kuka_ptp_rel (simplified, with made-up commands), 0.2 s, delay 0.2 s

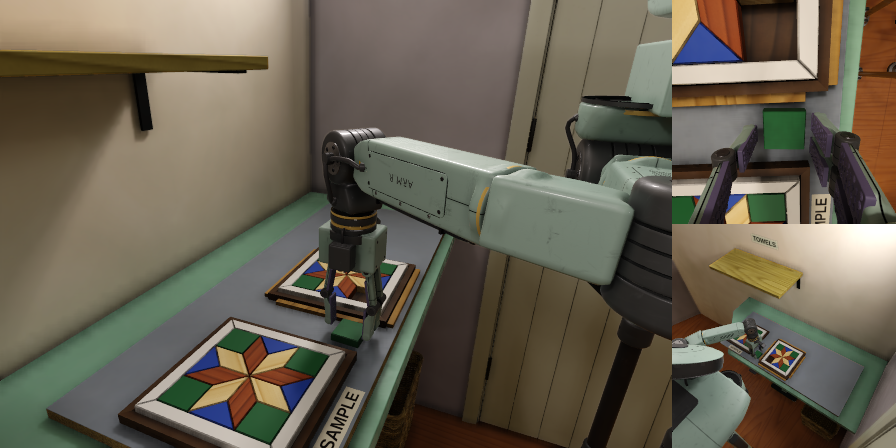R joints -92 95 87 130 84 89 55, 553 166 803, 0 0 -100, -100 4 0, 53. Torso joints 597. Base. Camera 371 670 1164, 36 -86 -37, -92 -39 2

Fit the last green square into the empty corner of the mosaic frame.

PTP_REL {A1 -0.05, A2 -0.04, A3 0.09, A4 0.02, A5 0.09, A6 -0.06, A7 0.04}
GRIP(36.2)
